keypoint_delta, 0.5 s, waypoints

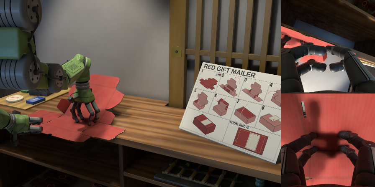R -251 555 1348, 2 100 2, -87 1 49, 48, tips 18 -32 147, 18 32 146, -18 35 146, -18 -33 147. L -442 553 1251, 36 55 75, -93 28 24, 0, tips 0 0 147, 18 -11 108, -18 -11 108, -18 11 108. Base. Camera 572, 0 31 95, 100 2 0

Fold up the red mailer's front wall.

R500514495516500489483500509t501496502i500513503m500503502r500500500 L530518517501497502501497502i500500500m500499500r500500500 B500500500
